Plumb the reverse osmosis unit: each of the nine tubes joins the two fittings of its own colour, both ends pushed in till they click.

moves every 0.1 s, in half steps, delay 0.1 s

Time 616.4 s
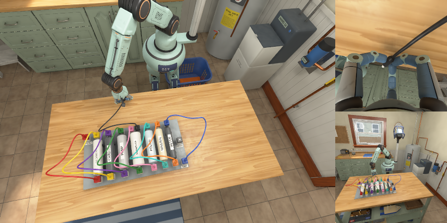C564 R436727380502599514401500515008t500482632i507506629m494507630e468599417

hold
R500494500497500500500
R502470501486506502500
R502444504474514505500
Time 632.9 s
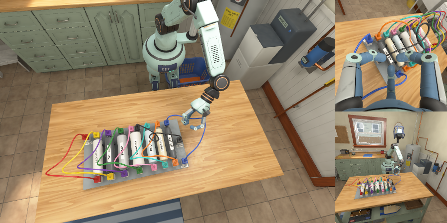C564 R529678319449561439423500564025t500479633i518510633m482510632e528590422

R500488500
R500496500
hold
R500500500
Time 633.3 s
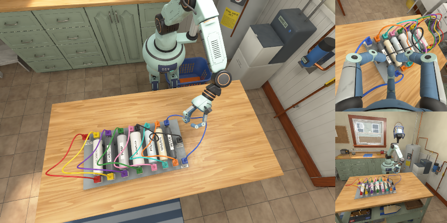C564 R529675319449561439424500564025t500479633i518510633m482510632e528590422

hold
hold
hold
hold
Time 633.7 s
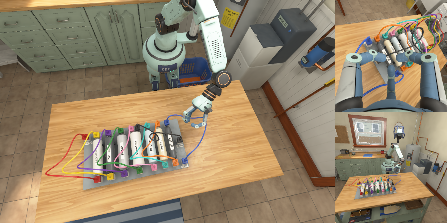C564 R529675319449561439424500564025t500479633i518510633m482510632e528590422

hold
R501502533503484500500t500492500i508505500m492505500
R500502567504468498500t500488501i511507501m489507501
R501500600507456498500
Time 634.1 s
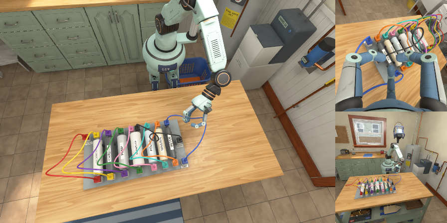C564 R529675321451561438421499561028t500477633i519511633m481511632e527588424

R502504618511448496500m495503501
R502508626512444494500m498501501
R502512626514442495500
R501524606514448498500
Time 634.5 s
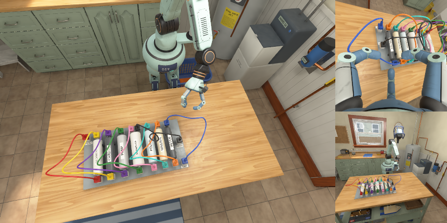C564 R530676348483567427403499523049t500467634i528517633m472517634e513571451

R500538587516450499500
R501550563524452501500
R498556543534452508500
R497552525533458509500
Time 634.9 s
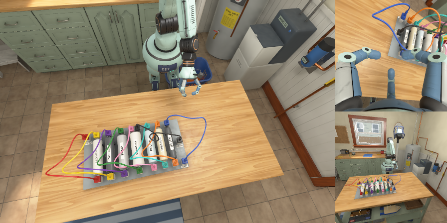C564 R531683364506574433401499489050t500467634i528517633m472517634e508569457

R497538510524470505500
R498532503516476502500
R500532503514476501500
R502532501517474500500
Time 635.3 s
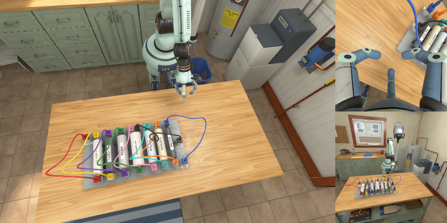C564 R531694368517587453407497462050t500467634i528517633m472517634e508571449

R500544500525464503500
R497554498531454508500
R497552498534452518500
R500548497531452528500
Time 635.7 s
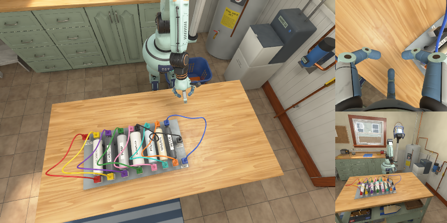C564 R531703369523594473419503441050t500467634i528517633m472517634e509575439

R501546496528454536500
R498546489523460537500
R489554474511478523500
R484566461504492508500
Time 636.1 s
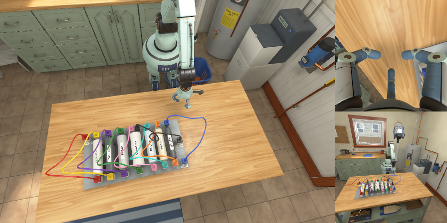C564 R531713368504600499443501418050t500467634i528517633m472517634e514584425

R480560450
R479548447
R482534457497500500500
R487524470
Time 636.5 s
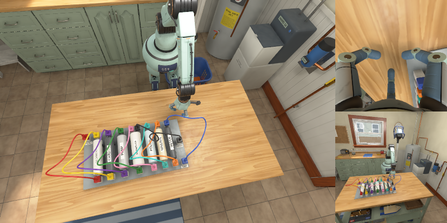C564 R527726358501600501445501416050t500467634i528517633m472517634e515595412

R495512484
R496506492
hold
R500500500
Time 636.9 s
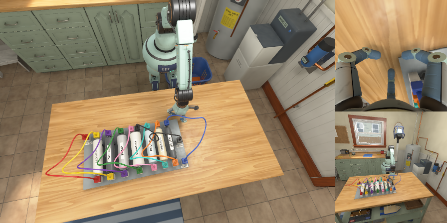C564 R525729354500600500446500416050t500467634i528517633m472517634e515599409

hold
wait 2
R500502500
R500508500
R500512500
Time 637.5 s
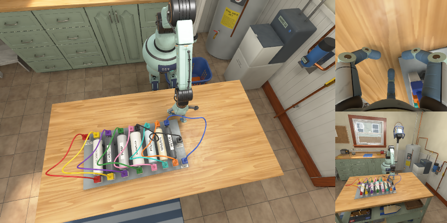C564 R525730354500600500445500416050t500467634i528517633m472517634e515600408

R500512500
R500512500
R500512500
R500510500
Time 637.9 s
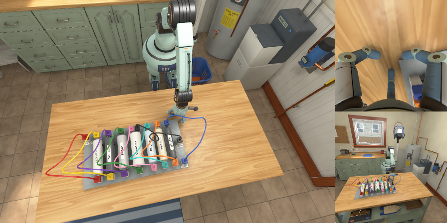C564 R525733354500600500445500416050t500467634i528517633m472517634e515601407

R500510500
R500510500
R500508500
R500508500
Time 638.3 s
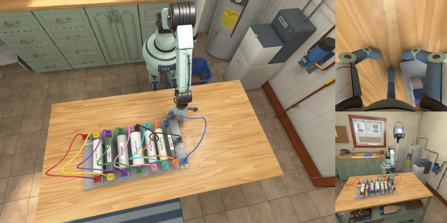C564 R525734354500600500445500416050t500467634i528517633m472517634e515602406

R500508500
R500506500
R498504499
R500500500
Ri500500501
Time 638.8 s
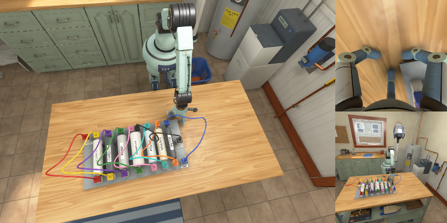C564 R525735354500600500445500416050t500467634i529517634m472516634e515603406

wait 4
R498500493
R494500488
R492500484
R490500483i501500500
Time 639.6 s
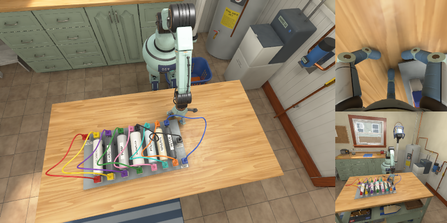C564 R524735352500600500445500416049t500467634i528516634m472516634e515604405

R494500485
R495500486
R495500486
R493500482500502500500
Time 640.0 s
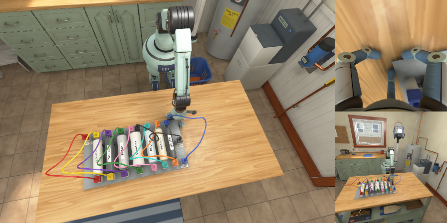C564 R523735349500600500445500416050t500467634i529516634m472516634e514605404

R493500480500504500500
R491500476500504500500i499501500
R490500470m501504500
R486500465498504499500m501506501
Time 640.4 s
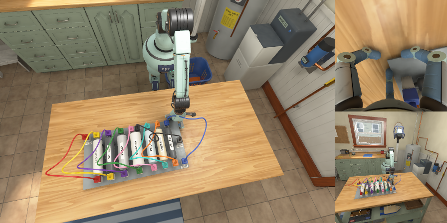C564 R522735346500600501443501418049t500467634i530512633m469509633e513608402

R484500461498504499500i498507501m502509502
R485502459498504499500i497510501m504512502
R484506458i496513502m507516502
R482506454498504499500i495516502m509519502
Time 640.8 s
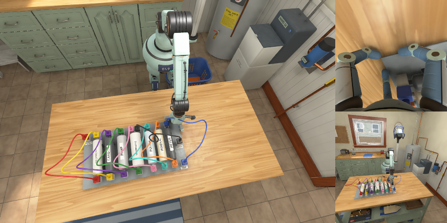C564 R521735342500600501441501419052t500467634i532506632m463503632e512609401

R478506452i494519503m512522502
R478506446497504500500i493522503m515525502
R474508441i492524503m517527501
R474508438496500499500i491527503m520528500
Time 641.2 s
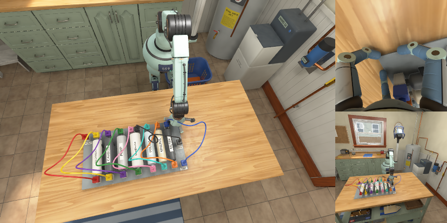C564 R520734338500600502438501422057t500467634i535501632m458500633e512613399

R473508435494500498500i490530503m522530499
R473510435494498498500t500501500i489533502m525531498
R496508489501500498500i488536502m527533497
Ri486538502m530534496
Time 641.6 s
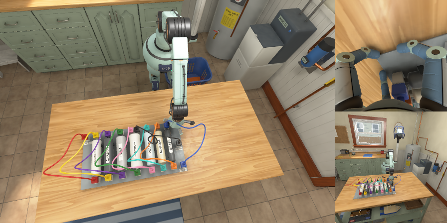C564 R519734336500600503435502424062t500465635i537499632m456501634e511615397

Rt500501500i484537500m530530494
Ri482535499m530526493
R489510484i480535499m530525493
R489510484i478533498m530523492
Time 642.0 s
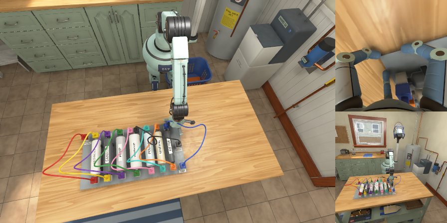C564 R520734337501600503435503424061t500467634i541508633m459509635e512613398

R492508487i476531498m530522491
R493508490i475530498m531520491
R492508491i473527497m531518490
R492508491i471524496m532516489
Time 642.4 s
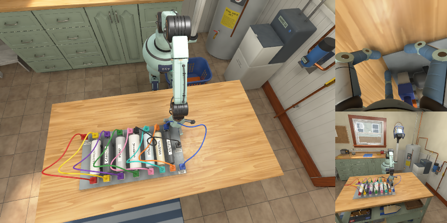C564 R520733337501600502436503423063t500467634i543514635m461514636e512612399

R492508491i468522496m532514489
R493506492i466519495m532512488
R493506492i464517493m533511487
R493506492i463515492m533511486
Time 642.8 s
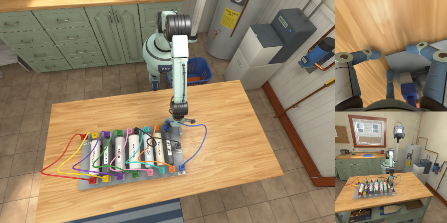C564 R521733338502600502436503423063t500467634i543518637m465518636e512611399

R493506492i463511491m533509486
Ri464511490m532508485
R492506491502500504500i465511489
Ri469514488m493495504
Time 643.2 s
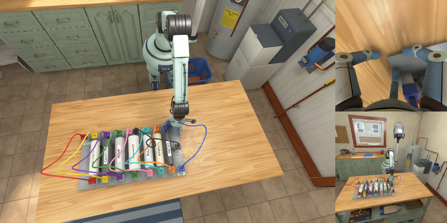C564 R521733337501600502436502423048t500467634i532514636m490527627e512611399

Rm485497509
Rm482497510
R484502501i475514489m486497505
Ri477515489m491496502
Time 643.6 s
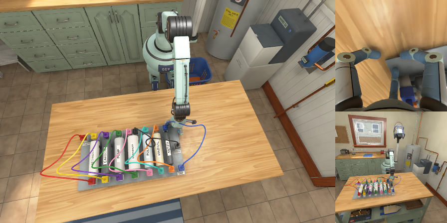C564 R522734337500600502437502422045t500467634i526514635m480521632e513612399

Ri479515489m494500502
Ri481516490m495499502
Ri482516490m494498502
Ri484516491
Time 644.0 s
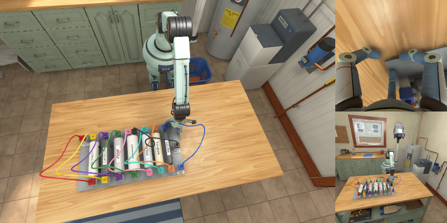C564 R521734337500600503437502422045t500467634i523515634m474519633e513612399

Ri490513495m495498503
Ri513495506
Ri517493507
Ri515492506
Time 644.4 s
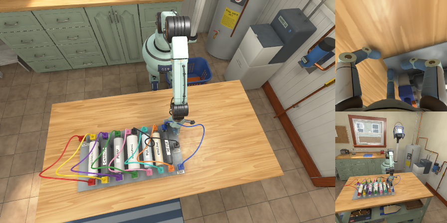C564 R519733337500600503436502423048t500467634i512527628m470516634e512612399

Ri509494503
R504500505i504499501
R506492512i504498501
R508482523i504498501m499501501
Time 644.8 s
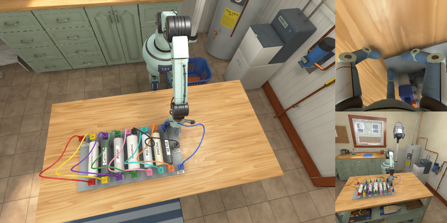C564 R520733338500600503436502423051t500467634i527518634m469516635e512611400

R509474534i502499500m501501499
R507470545497498498500m502501499
R502470548492498494500i499500500m502500499
R498474543483496490500
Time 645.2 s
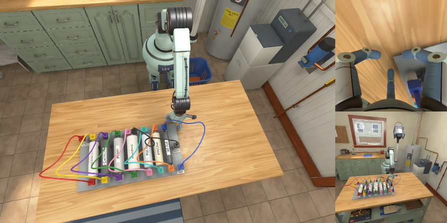C564 R521728344500600502436502423052t500467634i530517634m469517635e513604404

R493482532472494487500
R491486523465492494500
R488488516462492504500
R484492511464492511500
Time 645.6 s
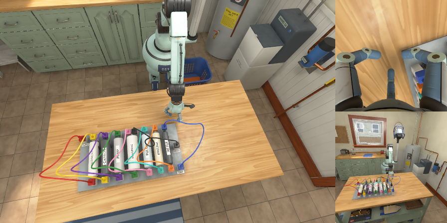C564 R520724351507598483439491421051t500467634i529516634m470517635e510593414

R486496505474494511500
R493498500486496505500
hold
hold
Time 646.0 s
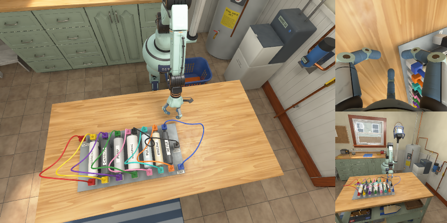C564 R518722352503593464444472422051t500467634i529516634m470517635e510589419

hold
hold
hold
R502500501
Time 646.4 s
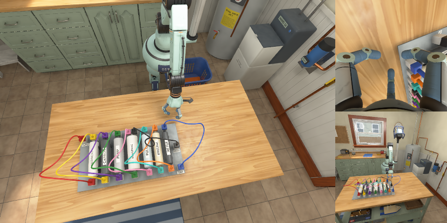C564 R517722352503593464444472422051t500467634i529516634m470517635e510589418

hold
R502500501
hold
hold
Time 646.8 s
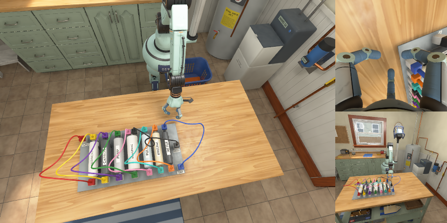C564 R518722352503593464444472422051t500467634i529516634m470517635e510589419

R497498500498500503500
hold
R500500500
hold
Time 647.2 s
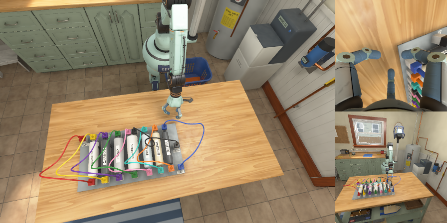C564 R517722352503593464445471422051t500467634i529516634m470517635e510588419

hold
hold
R493500500494498498500
R490500500488496496500
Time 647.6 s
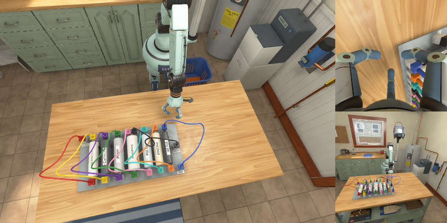C564 R518722352503593463445471422051t500467634i529516634m470517635e510589419

R488500499483496493500
R487500498479494495500
R484500498474492501500
R480498497473492510500
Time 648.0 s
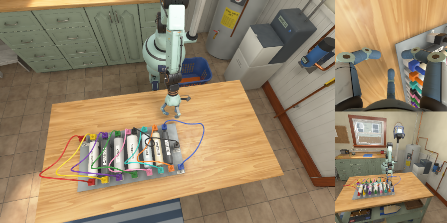C564 R515722351508587451447462424051t500467634i529516634m470517635e507589419

R480498497475492521500
R482500497478492533500
R484500495482492541500
R484500498486492546500
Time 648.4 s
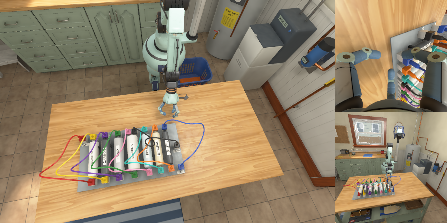C564 R511721350499578437457443430051t500467634i529516634m470517635e509590417

R484500498489492542500
R484500498490492530500
R488500499493496517500
hold
